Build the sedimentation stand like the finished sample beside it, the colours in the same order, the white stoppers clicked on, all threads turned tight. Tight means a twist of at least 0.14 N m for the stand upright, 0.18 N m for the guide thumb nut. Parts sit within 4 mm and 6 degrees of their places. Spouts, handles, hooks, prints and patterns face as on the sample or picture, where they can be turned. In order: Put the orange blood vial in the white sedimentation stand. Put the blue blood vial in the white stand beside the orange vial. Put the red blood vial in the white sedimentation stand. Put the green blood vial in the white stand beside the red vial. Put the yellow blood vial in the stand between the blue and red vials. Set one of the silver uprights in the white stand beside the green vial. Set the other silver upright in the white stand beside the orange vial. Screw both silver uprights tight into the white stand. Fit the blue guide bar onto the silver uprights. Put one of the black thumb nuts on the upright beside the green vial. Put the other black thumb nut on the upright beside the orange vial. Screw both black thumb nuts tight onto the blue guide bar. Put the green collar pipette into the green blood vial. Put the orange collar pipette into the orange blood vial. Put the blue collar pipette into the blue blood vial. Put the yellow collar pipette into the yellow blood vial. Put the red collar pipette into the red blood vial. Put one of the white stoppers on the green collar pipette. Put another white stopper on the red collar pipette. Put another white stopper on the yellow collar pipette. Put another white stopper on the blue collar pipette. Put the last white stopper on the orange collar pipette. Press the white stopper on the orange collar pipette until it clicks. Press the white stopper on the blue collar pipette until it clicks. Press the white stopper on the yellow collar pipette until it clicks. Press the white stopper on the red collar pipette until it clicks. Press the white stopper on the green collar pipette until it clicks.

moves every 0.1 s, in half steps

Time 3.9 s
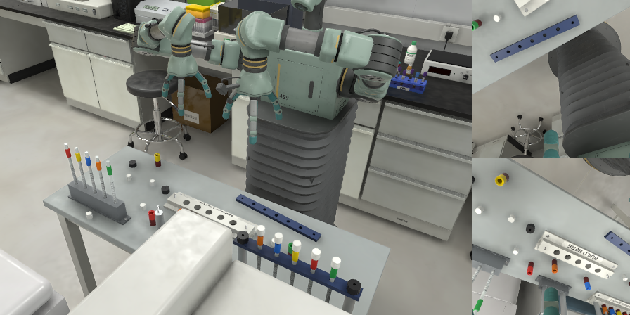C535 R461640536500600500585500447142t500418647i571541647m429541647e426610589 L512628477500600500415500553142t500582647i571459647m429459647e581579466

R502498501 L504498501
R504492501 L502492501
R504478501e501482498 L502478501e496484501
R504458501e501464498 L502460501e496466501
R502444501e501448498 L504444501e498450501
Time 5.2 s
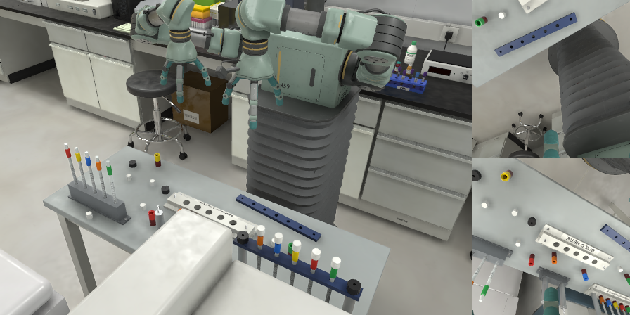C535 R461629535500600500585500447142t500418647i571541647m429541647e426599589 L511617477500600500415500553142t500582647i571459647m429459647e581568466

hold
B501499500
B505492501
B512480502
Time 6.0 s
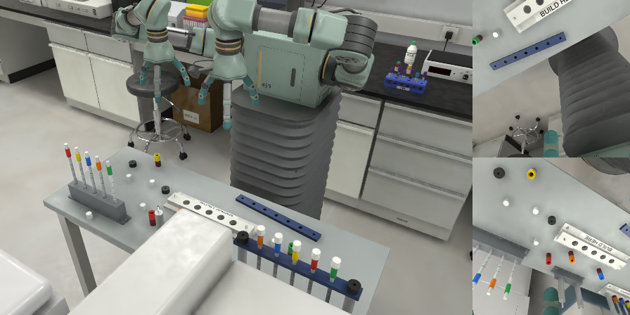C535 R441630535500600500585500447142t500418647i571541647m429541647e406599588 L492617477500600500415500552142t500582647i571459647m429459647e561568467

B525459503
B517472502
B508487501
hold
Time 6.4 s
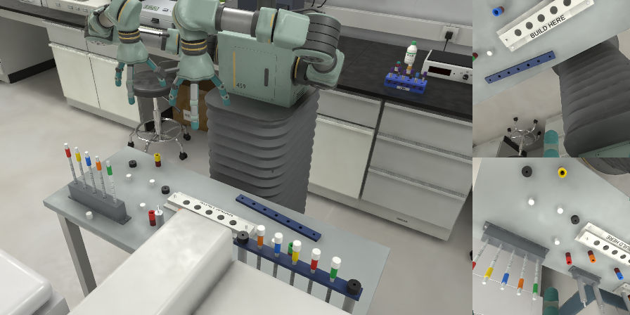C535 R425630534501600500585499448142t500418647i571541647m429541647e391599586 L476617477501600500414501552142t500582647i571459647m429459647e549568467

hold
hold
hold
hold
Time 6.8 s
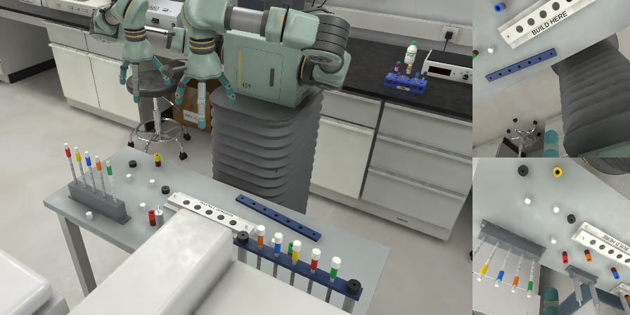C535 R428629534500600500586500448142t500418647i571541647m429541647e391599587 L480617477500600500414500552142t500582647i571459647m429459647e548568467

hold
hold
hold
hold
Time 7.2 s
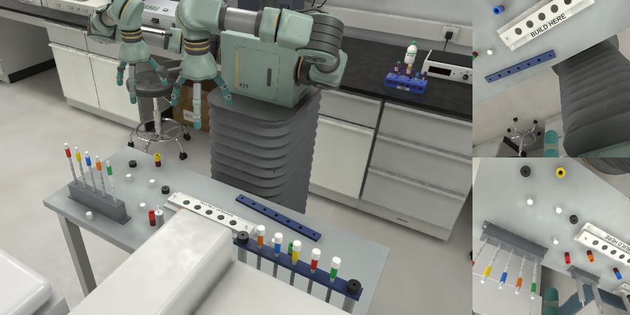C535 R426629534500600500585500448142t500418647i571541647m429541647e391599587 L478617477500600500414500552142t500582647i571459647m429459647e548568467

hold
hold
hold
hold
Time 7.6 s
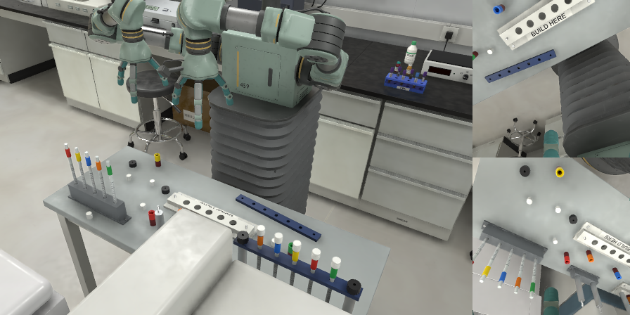C535 R427629534500600500586500448142t500418647i571541647m429541647e391599587 L478617477500600500414500552142t500582647i571459647m429459647e548568467

R515506479t500507500i494497500m506497500 L528502488500492500500t500493500i494503500m506503500
R529516456t500512500i490494500m510494500 L555506475500484500500t500488500i489506500m511506500
R545530424t500511500i490494500m510494500 L587514456500472500500t500489500i490506500m510506500
R555540403t500509499i491495499m509495499 L609522445500462500500t500491500i491506500m509506500
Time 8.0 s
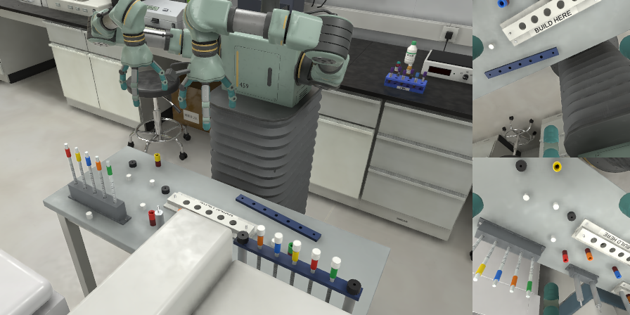C535 R429632529500600500585500448127t500429647i562536647m438536647e392600580 L484618474500600500411500546126t500571647i561464647m439464647e554569465

R562548390t500506500i491495500m509495500 L623530437500454500500t500494500i491506500m509506500
R562552386t500505500i490495500m510495500 L627534436500450500500t500495500i490506500m510506500
R561556388t500506500i490494500m510494500 L626542438500450500500t500495500i490505500m510505500
R562560390t500507500i490494500m510494500 L620548442500450500500t500493500i490505500m510505500
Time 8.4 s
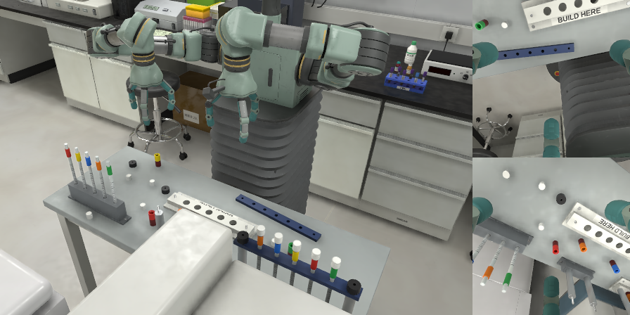C535 R438639514500600501586500448108t500435647i552531647m448531647e396605561 L501622465500600500403500525108t500565647i552470647m448470647e573574459

R560564391t500508500i490494500m510494500 L608556448500452500500t500492500i490505500m510505500
R560566391t500508500i490494500m510494500 L591562457500458500500t500492500i490506500m510506500
R556570394t500508500i490494500m510494500 L564560471500470500500t500492500i490506500m510506500
R555574396t500508500i490494500m510494500 L541552482499482498500t500492500i490506500m510506500
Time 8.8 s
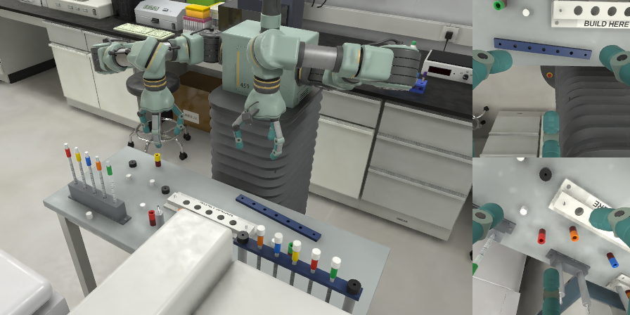C535 R448650494500600501586500448081t500446647i539523647m461523647e404611545 L518633456499600500400499499082t500555647i540477647m460477647e589581457

R552580401t500508500i490494500m511494500 L519534494499490498500t500491500i489506500m511506500
R552586406t500511500i489494500m511494500 L506516500t500491500i489506500m511506500
R547592411t500512500i489494500m511494500 Lt500489500i489506500m511506500
R543598421t500512500i490494500m510494500 Lt500488500i490506500m510506500
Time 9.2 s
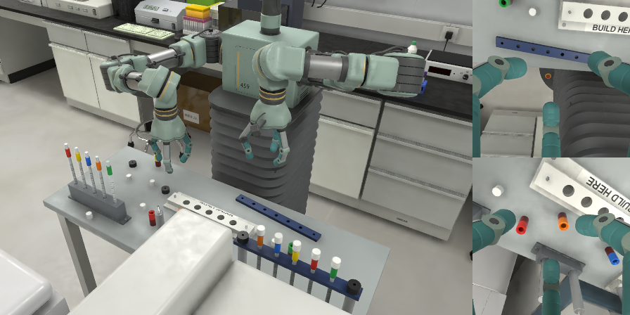C535 R456663478500600501586500448055t500458647i527516647m473516647e414619532 L521637455500600500400500494056t500544647i527484647m473484647e591584456

R535600435t500512500i495497500m505497500 Lt500487500i495503500m505503500
R528598452t500512500i496498500m504498500 Lt500487500i496503500m504503500
R518582470t500504500i498499499m502498499 Lt500493499i498501499m502501499
R510564485t500511496i483490492m517490492 Lt500488495i483510492m517510492
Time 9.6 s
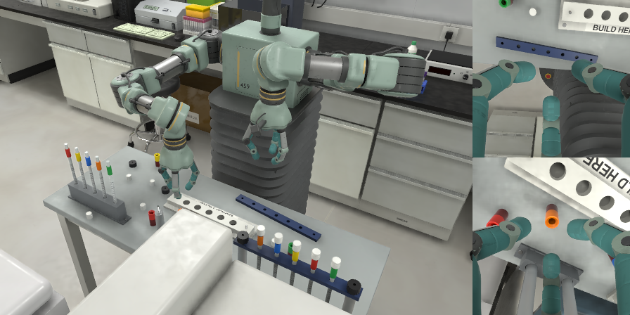C535 R461679469500600501586500448037t500471647i521513647m479512647e422629526 L521637455500600500400500494036t500529647i521488647m479488647e591584456

R503538495t500504500i499499500m500499500 Lt500496500i499500500m501500500
R500520500t500510497i490494496m510495496 Lt500490497i489507495m511507495
Rt500519492i482490488m518490488 Lt500482493i481511488m519511488
Rt500499501i506503502m494504502 Lt500501501i506497502m494497502
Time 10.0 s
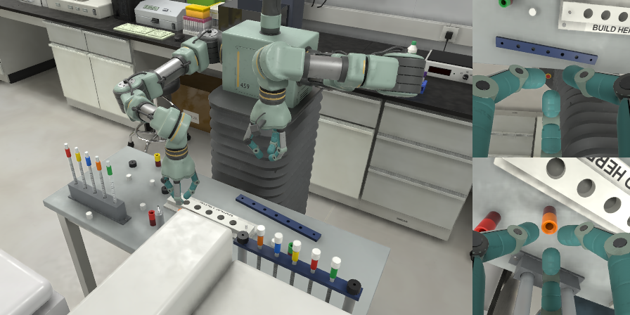C535 R462684468500600500585500448011t500482643i509506642m491506642e423632526 L521637455500600500400500494009t500517643i509495641m491495641e591584456

L501498502
Ri514509507m486509507
Lt500505502
hold
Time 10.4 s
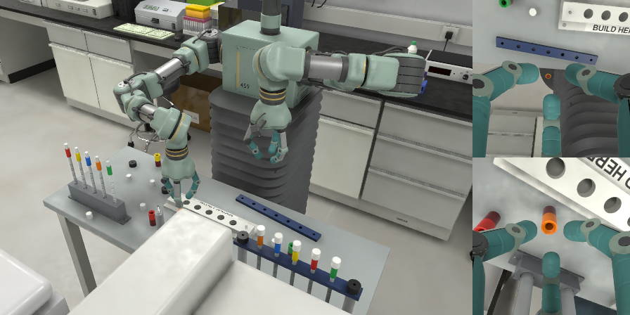C535 R462684468500600500586500448030t500476646i520511646m480511646e423632526 L521637455500600500400500494029t500523646i520489646m480489646e591584456

R499496504 L499496504
R500494506 L500496506
hold
hold
L499496504
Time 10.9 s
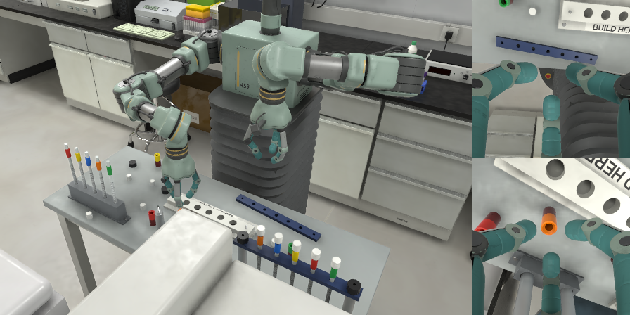C535 R462684468500600500586500448032t500476646i520511646m480512646e422632526 L521637455500600500400500494031t500524647i520489646m480489646e591584456

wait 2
R496524495e510524497
R494550487
R496564487
R498560492498500501500e510526499
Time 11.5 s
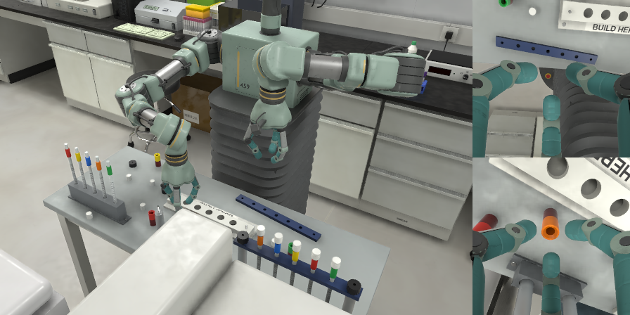C535 R461690467500600500585500448032t500476646i520512646m480512647e424636526 L521637455500600500400500494031t500524647i520489646m480489646e591584457

R499544498e506516500
R499530502
R499516502
hold
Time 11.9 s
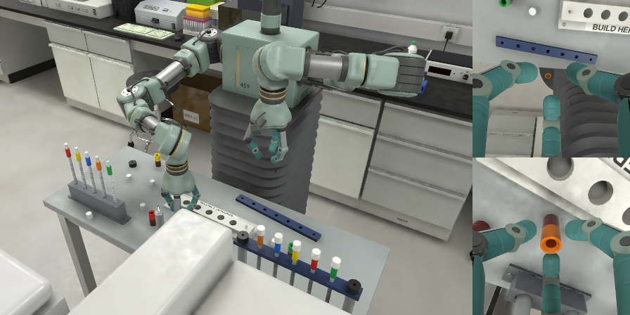C535 R461696466500600500586500448032t500476646i520512646m480512647e424638526 L521637455500600500400500494031t500524647i520489646m480489646e591584456

hold
hold
hold
Rt500504500i497498500m503498500
Rt500505500i496498500m504498500
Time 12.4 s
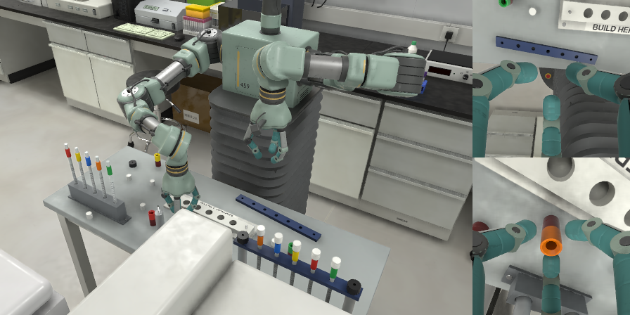C535 R461697466500600500586500448031t500476646i520511646m480512647e424639527 L521637455500600500400500494031t500524647i520489646m480489646e591584456

Ri496498500
Rt500505500i496498500m504498500
Rt500505500i496498500m504497500
Rt500505500i496498500m504497500
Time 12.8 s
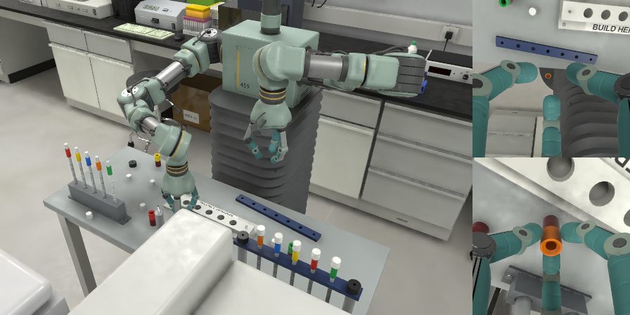C535 R461696466500600500586500448020t500483647i515509647m485509647e424639527 L521637455500600500400500494031t500524647i520489646m480489646e591584456

Rt500505500i496498500m504497500
Rt500502499i497498498m504498498
Rt500506497i491495495m509495495
Rt500510494i487492491m514492491
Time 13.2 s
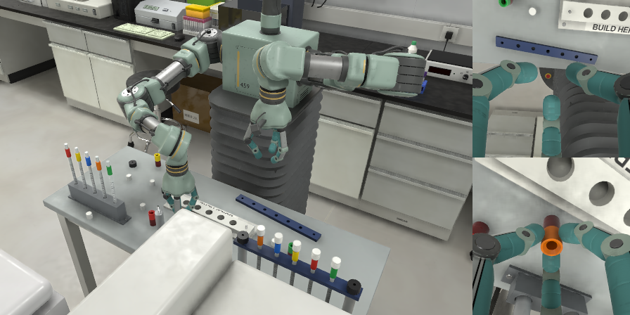C535 R461696466500600500586500448017t500484647i514508647m486508647e424639527 L521637455500600500400500494031t500524647i520489646m480489646e591584456

Rt500511494i486492492
R499492504i487493493
R499484504m512493493
R500466506
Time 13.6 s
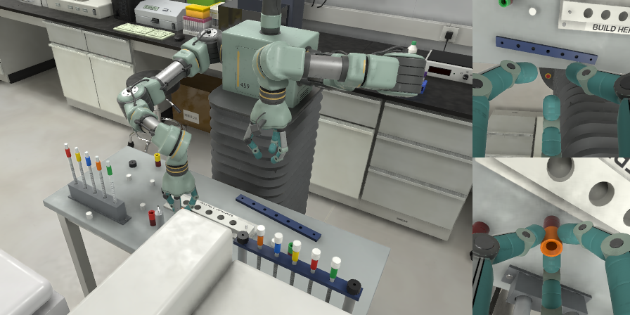C535 R461696466500600500586500448015t500485646i514507646m487508646e424638527 L521637455500600500400500494031t500524647i520489646m480489646e591584456

R501450510i487494493
R505436530
R507432552
R511452572
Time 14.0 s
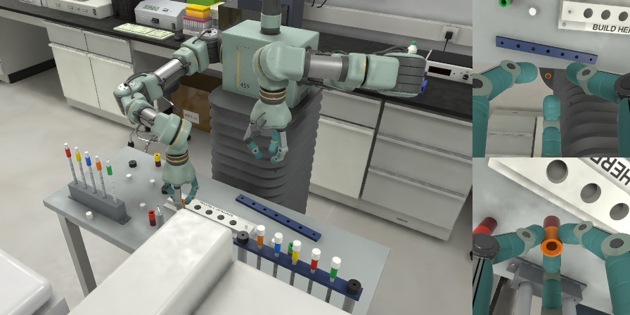C535 R462688469500600499586500448015t500485646i514507646m487508646e422634527 L521637455500600500400500494031t500524647i520489646m480489646e591584456

R511478580
R510504570m511492493
R507516552
R503514530
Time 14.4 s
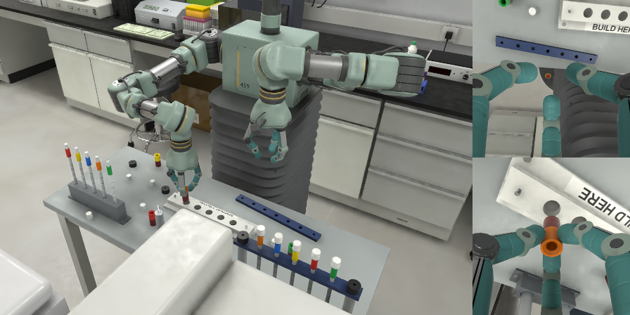C535 R463686480500600499586500448015t500485646i514507646m487508646e416634532 L521637455500600500400500494031t500524647i520489646m480489646e591584456

R503508516
hold
hold
hold
R499506502502500501500
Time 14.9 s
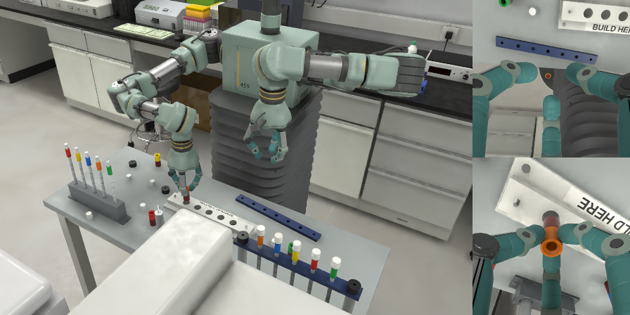C535 R464687482500600500586500448015t500485646i514507646m487508646e416635533 L521637455500600500400500494031t500524647i520489646m480489646e591584456

R499512502
R499518502
R501520502
R501522502
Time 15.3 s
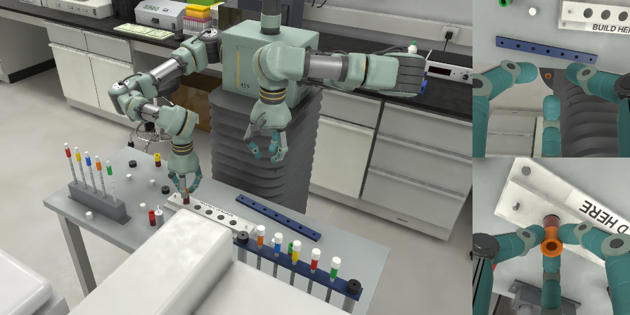C535 R463690482499600501586501448015t500485646i514507646m487508646e416636533 L521637455500600500400500494031t500524647i520489646m480489646e591584456

R501522502
R499520502
R499516502
Ri487494493m511491493
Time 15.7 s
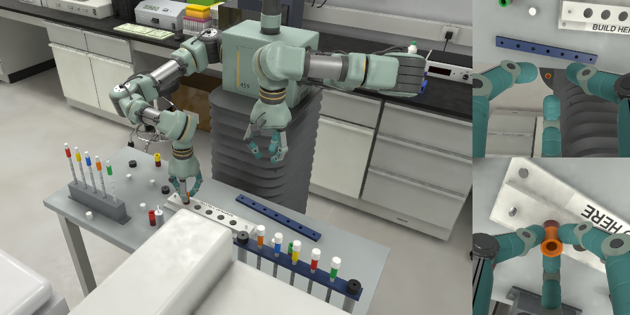C535 R463694482499600501586501448015t500485646i514507646m487508646e417639533 L521637455500600500400500494031t500524647i520489646m480489646e591584456

hold
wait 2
Rt500505498i493497497m506496497
Rt500501500i500499500m501500500
Rt500498500i501501500m499501500
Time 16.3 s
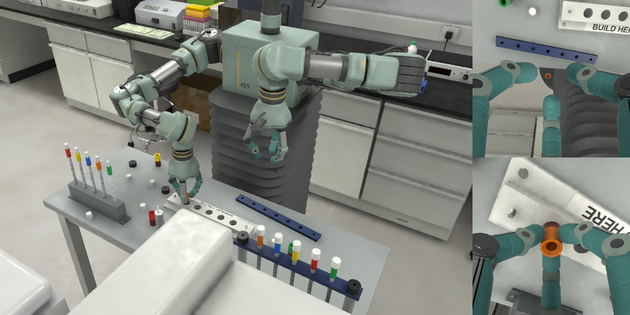C535 R463694482499600501586501448017t500484647i515508646m486508646e417639534 L521637455500600500400500494031t500524647i520489646m480489646e591584456

Rt500497500i502501500m498501500
Rt500496500i503502500m497501500
Rt500494500i505503500m495503500
R501498504m495503500
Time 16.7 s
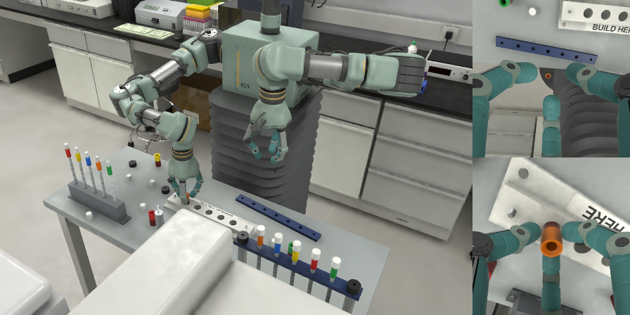C535 R463694482499600501586501448026t500479646i518510646m482510646e417639534 L521637455500600500400500494031t500524647i520489646m480489646e591584456

Rt500496500
hold
Ri501501500
R501488502 L489504499
R499470502 L472520491
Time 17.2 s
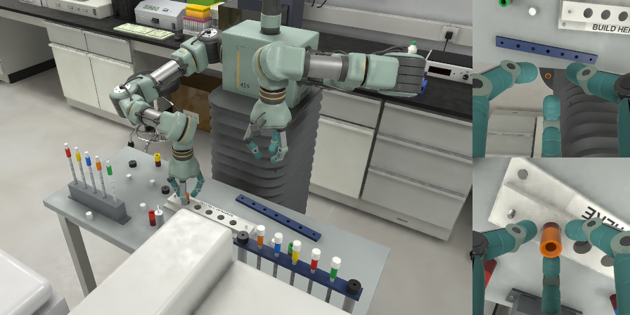C535 R463694482499600501586501448032t500476646i521512646m480512646e417639534 L521637455500600500400500494031t500524647i520489646m480489646e591584456

R490444509500498500500 L451540483500498500500
R473418522500496500500 L432560474500496500500
R450412542500492500500 L420578469500494500500
R426418559500490500500 L415588466498494501500
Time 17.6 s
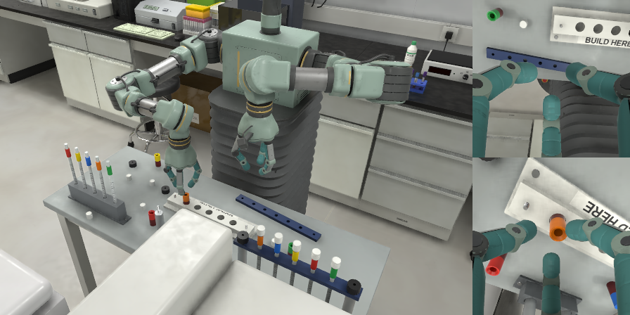C535 R460684484499600501586501450032t500476646i521512646m480512646e413632535 L512645451500600501400500493031t500524647i520489646m480489646e582588453

R409438575500488500500 L418596468498494501500
R399456584499486498500 L423600471498494501500
R394474587499486498500 L429608473499494502500
R392488588500486500500 L439612476499494502500
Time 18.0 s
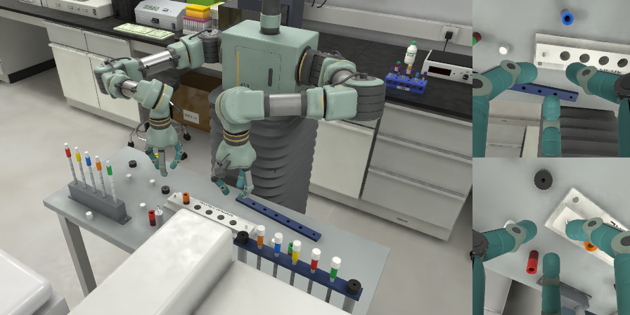C535 R445676496500600500590500456032t500476646i521512646m480512646e402626550 L499661446501600500401501489031t500524647i520489646m480489646e570597451

R398502584500486500500 L451614481499494502500
R408518577500488500500 L464608485498494501500
R427528563500490500500 L477594492
R450536544 L488574495500496500500
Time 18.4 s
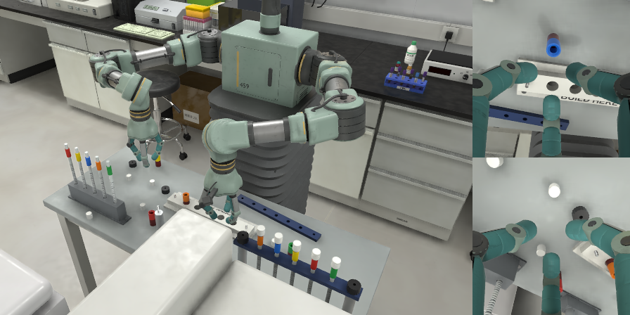C535 R430678507500600500593500462032t500476646i521512646m480512646e394626567 L492678443500600500401500486031t500524647i520489646m480489646e562608449

R472530525 L496550499
R489520512 L500528500
hold
L502502501
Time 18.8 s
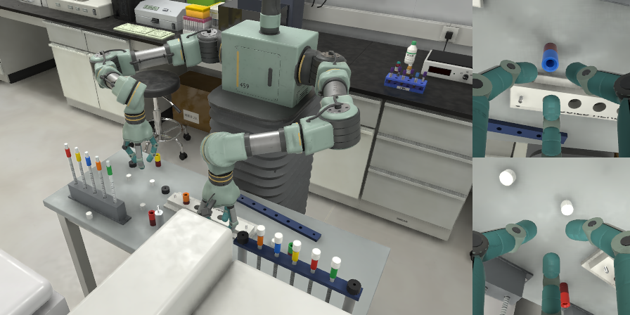C535 R426682510500600500593500463032t500476646i521512646m480512646e392627572 L492685442500600500401500485031t500524647i520489646m480489646e561613449

hold
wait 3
R504498499 L504496501
hold
hold
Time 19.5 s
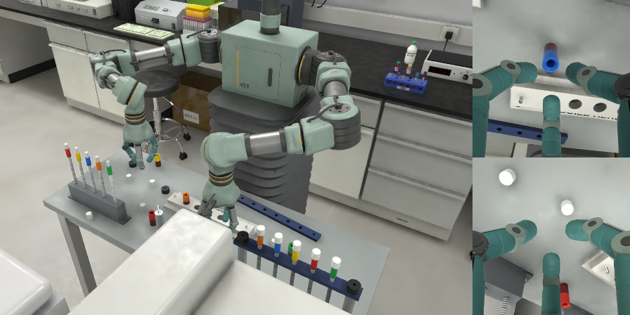C535 R426683510500600500593500463032t500476646i521512646m480512646e392628572 L492685442500600500401500485031t500524647i520489646m480489646e561613449

hold
L502498501
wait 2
R502496501 L502532501
L504562501
L504574501
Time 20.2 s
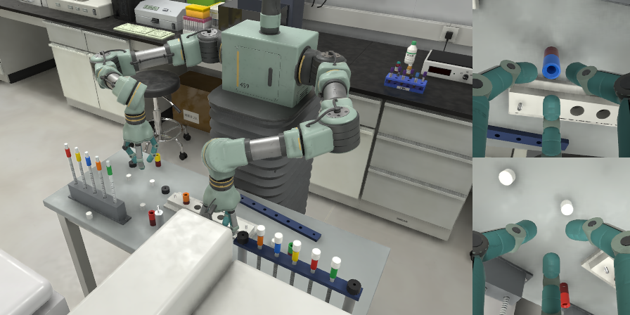C535 R426683510500600500593500463032t500476646i521512646m480512646e392628572 L492691442500600500401500485031t500524647i520489646m480489646e561615449

L502560501
L502534501
hold
hold
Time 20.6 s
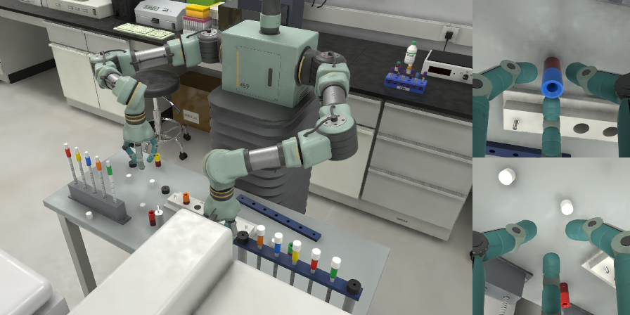C535 R426682510500600500593500463032t500476646i521512646m480512646e392628572 L492697442500600500401500485031t500524647i520489646m480489646e560620449

hold
hold
Lt500495500i496502500m504502500
hold
L501498502t500495500i496502500m504502500
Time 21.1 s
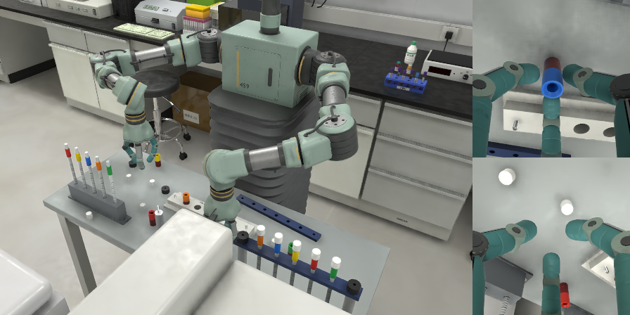C535 R426682510500600500593500463032t500476646i521512646m480512646e392628572 L492697442500600500401500485024t500520647i518490646m482490646e560620449

Lt500495500i496502500m504502500
Lt500495500i496502500m504502500
Lt500495500i496502500m504502500
Lt500497500i496502500m504502500
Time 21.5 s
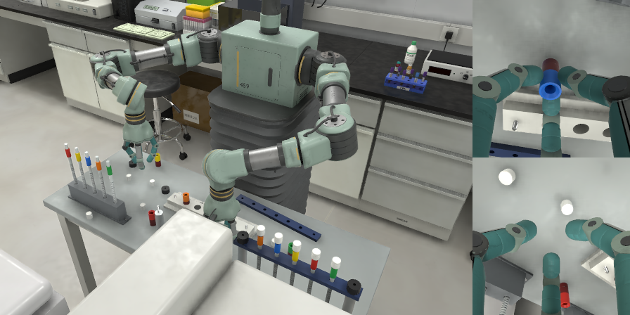C535 R426682510500600500593500463032t500476646i521512646m480512646e392628572 L492697442500600500401500485017t500516647i515491647m485492647e560620449

Lt500497498i495503497m505503497
Lt500493496i490506494m510506494
L502498501t500489494i486508491m514508491
L502494501i487508493m513507493
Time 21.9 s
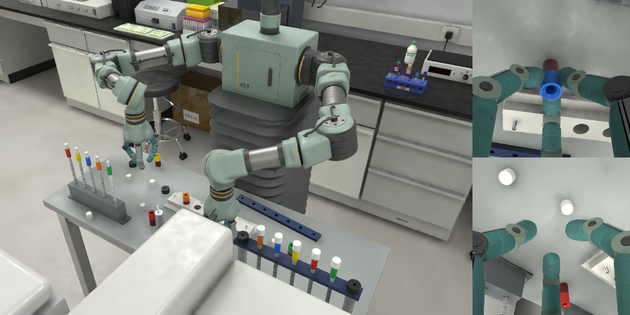C535 R426682510500600500593500463032t500476646i521512646m480512646e392628572 L492697442500600500401500485014t500515646i513492646m486493646e560620449

L502488501i488507493
L498476509
L488466524498496501500
L473456552498492501500
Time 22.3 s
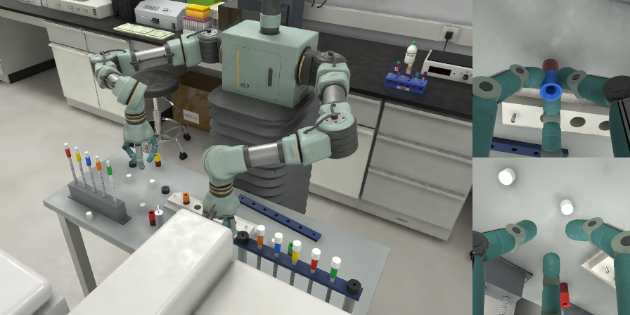C535 R426682510500600500593500463032t500476646i521512646m480512646e392628572 L491694444500600500401500484014t500515646i513492646m486493646e560619449

L457450579500488500500
L444450602500486500500
L438452614500484500500
L435462621500482500500
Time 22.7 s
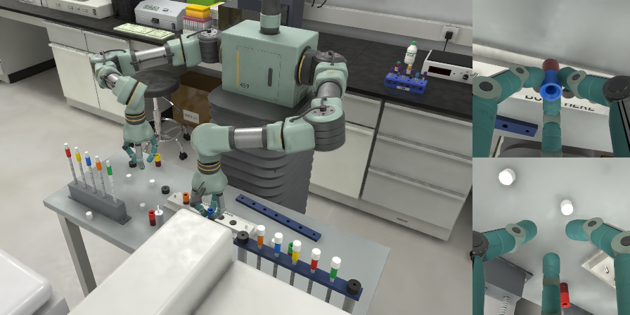C535 R426682510500600500593500463032t500476646i521512646m480512646e392628572 L482686459500600499403500477014t500515646i513492646m486493646e553615451

L434478624500482500500
L444496608500484500500
L461514580
L479522548502494501500
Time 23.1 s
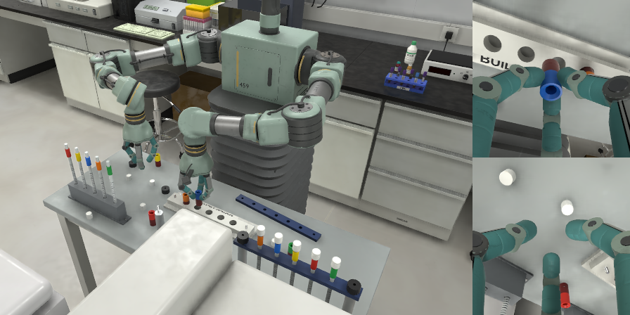C535 R426683510500600500593500463032t500476646i521512646m480512646e392628572 L473686475500600499405500469014t500515646i513492646m486493646e540615454

Li489508493m513506493
hold
hold
hold
hold
